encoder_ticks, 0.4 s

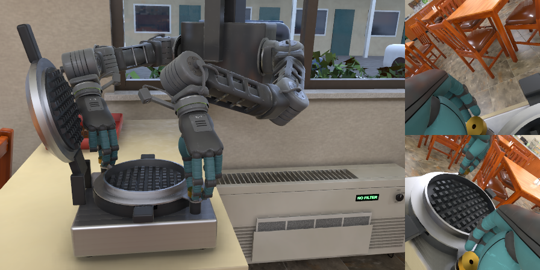R joints 85 11 -77 52 90 -61 -20, 696 17 968, 0 0 -100, 54 84 1, 30, tips 15 24 125, 24 69 125, 6 70 125, -10 40 66. L joints 70 17 -44 57 15 -97 67, 741 272 969, 0 0 -100, -64 -77 0, 30, tips 15 -25 124, 24 -69 125, 7 -69 125, -10 -41 66. Torso joints 280. Base. Camera 1284 560 1261, -85 -43 -29, -46 89 2
3012,2175,1171,2643,3075,1358,1826,30,15,24,125,24,69,125,6,70,125,-10,40,66,2847,2243,1543,2696,2215,948,2811,30,15,-25,124,24,-69,125,7,-69,125,-10,-41,66,280,0,0,2048

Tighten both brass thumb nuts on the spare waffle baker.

3013,2178,1168,2651,3067,1362,1846,20,15,31,124,24,65,125,6,65,125,-10,40,65,2844,2247,1544,2702,2220,953,2800,21,15,-29,124,24,-64,125,7,-64,125,-10,-41,66,280,0,0,2048
